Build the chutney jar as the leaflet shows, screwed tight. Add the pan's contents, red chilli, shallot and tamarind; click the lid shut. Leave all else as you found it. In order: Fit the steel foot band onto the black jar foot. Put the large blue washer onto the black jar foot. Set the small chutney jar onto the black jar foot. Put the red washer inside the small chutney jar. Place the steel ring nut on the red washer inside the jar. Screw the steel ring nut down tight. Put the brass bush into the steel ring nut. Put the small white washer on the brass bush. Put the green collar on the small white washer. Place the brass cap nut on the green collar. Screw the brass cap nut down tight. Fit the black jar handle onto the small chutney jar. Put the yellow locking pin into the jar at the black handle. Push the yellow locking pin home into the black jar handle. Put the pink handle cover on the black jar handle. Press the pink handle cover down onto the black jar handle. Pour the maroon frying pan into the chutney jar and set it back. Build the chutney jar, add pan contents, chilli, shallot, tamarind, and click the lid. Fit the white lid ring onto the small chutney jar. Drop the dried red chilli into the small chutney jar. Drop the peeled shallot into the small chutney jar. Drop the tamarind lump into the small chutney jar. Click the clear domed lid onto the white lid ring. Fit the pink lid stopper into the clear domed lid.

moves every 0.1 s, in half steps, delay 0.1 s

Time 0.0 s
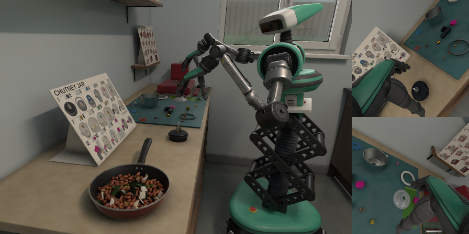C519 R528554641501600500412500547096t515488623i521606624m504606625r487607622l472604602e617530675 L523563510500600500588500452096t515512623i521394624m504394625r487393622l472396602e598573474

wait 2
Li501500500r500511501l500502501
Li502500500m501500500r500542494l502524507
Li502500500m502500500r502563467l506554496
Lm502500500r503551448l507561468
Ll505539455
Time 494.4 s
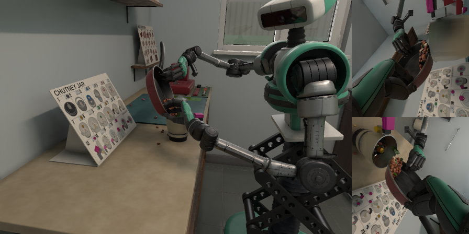C519 R490548519411538475535521409000t516540624i522552626m505552625r487555621l473553608e588543600 L494572473407507536476563426000t516461624i520449626m504448625r489448620l473442609e607597407

L506492503502502502500
R504502498 L502492506
R488500501502498500500 L487494511504500502500
R490498501504496500500 L491494513
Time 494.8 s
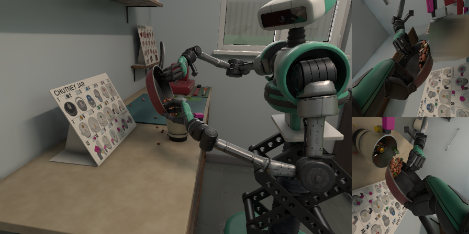C519 R490548519411538475535522409000t516540624i522552626m505552625r487555621l473553608e588543600 L493572473407506537475564427000t516460624i520449626m503448625r488448620l473442609e607597408

R535498491504496500500 L536494503504498500500e536498499
R557498487504498498500 L560492499506498500500e558494495
R498494496504498500500 L501490510
R446494504504496500500 L449490518504500502500
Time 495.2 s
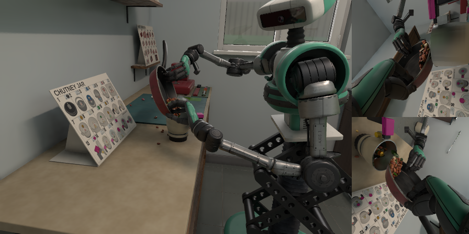C519 R494546518412539475537525410000t516540624i522552626m505552625r487555621l473553608e589542601 L498572474407505535477566429000t516460624i520449626m503448625r488447620l473442609e613597409

R496502494 L498496506506500500500
R551502486504498498500e528488520 L554496498506500498500
R512494495504498500500e494490498 L513488507504498500500e502502506
R460490503504498500500 L461486517504498502500e449508516
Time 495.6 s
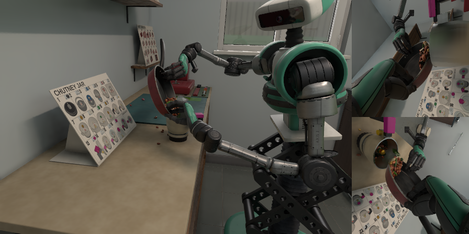C519 R492545518412541475538528412000t516540624i522552626m505552625r487555621l473553608e587541600 L497572475406505534478569431000t516460624i520449626m503448625r488448620l473442609e613598413

R500502494504498496500 L503496508506500500500e507502509
R547504486504498496500 L552498498506500500500i498519491r500503498e560494503
R508496495504496500500 L509490507504500502500e503502512
R460490503504496500500 L459486517504500502500e449508520
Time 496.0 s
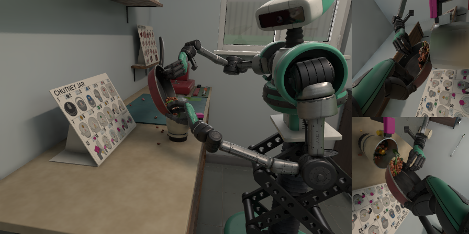C519 R492544518413542475540530413000t516540624i522552626m505552625r487555621l473553608e585539599 L498573475406504533480571433000t516461624i522449626m503448625r488448620l473442609e615598415

R502500494504498498500 L503494508504498500500i496516493r500502499e507500511
R549504486504498498500 L554498498506498500500e562492503
R506496496504498500500 L511490507t502462478i495514494e505502512
R458490503504498500500 L459486517504500502500i492512495e447508520
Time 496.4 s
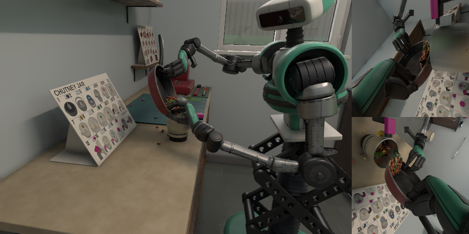C519 R492542518414544475541533415000t516540624i522552626m505552625r487555621l473553608e583538598 L498572476405503532481574435000t520461624i528449626m504449625r488448619l473442609e616598418

R500500494504496498500 L502494506504500500500i492514494e505500510
R549506484 L552496496506500500500i494517493e560492503
R508498495502498500500 L509488507504498502500i496519492
R458492503504498500500 L459484519504498502500
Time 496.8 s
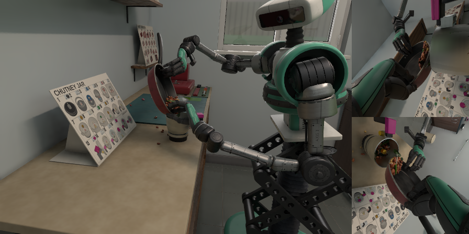C519 R491541517414545475542535417000t516540624i522552626m505552625r487555621l473553608e582537597 L498573477405503531482576437000t518460624i524448626m503448626r488447620l473442609e617599421

R500500494504498498500 L503492508506500500500
R557506483504498496500 L560496495i498520491e568490498
R541500491t505539478m499492496 L540488499502500502500e532494493
R492498501500498500500 L489486507
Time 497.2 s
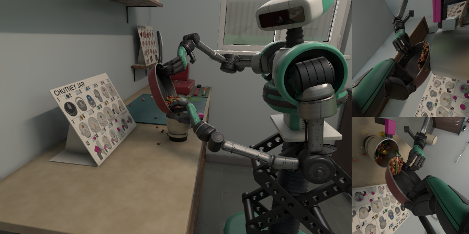C519 R492540517415546476543537418000t516540624i522552626m505552625r487555621l473553608e580536596 L500573477405503530483578439000t516460624i522449626m503448626r488448620l473442609e619599424

R474508500 L471492508i497518492
R484512497i497479490m501491495
hold
Li498519491
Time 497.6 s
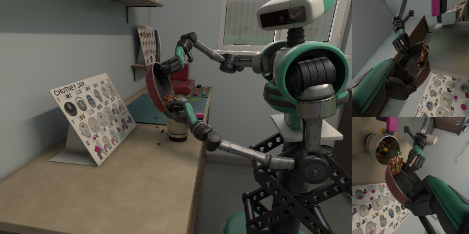C519 R487540517415546475544537418000t516540624i522552626m503552625r487555621l473553608e578536595 L495573478405503530483578439000t516460624i520449626m503449625r488448620l473442609e616599425

hold
hold
hold
Li497518492
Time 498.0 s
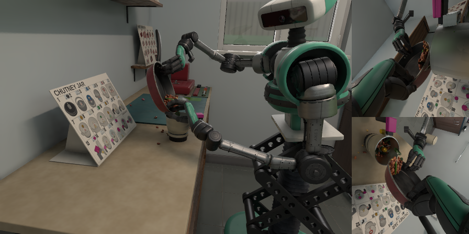C519 R488539517415546476544538418000t516540624i522552626m504552625r487555621l473553608e578536595 L496572478405502530483578439000t516460624i522449626m503449625r488448620l473442609e616599425

hold
hold
R496504498500500500500 L492488503
R494504498500500502500 L488488501500500504500
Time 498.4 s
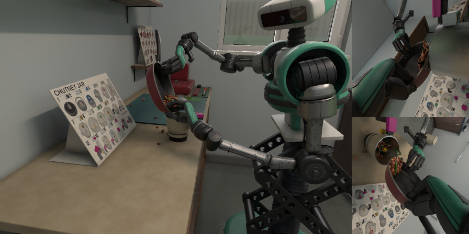C519 R488539517415546476544538418000t516540624i522552626m504552625r487555621l473553608e578536595 L496572478405502530483578439000t516460624i522448626m503449625r488448620l473442609e616599425

R531506491 L524490494500500506500
R565506487498498502500i497478489e538500529 L559492489
R518502499498498504500 L512488501500502504500
R457500510 L449486512498502506500m501506497e434510503
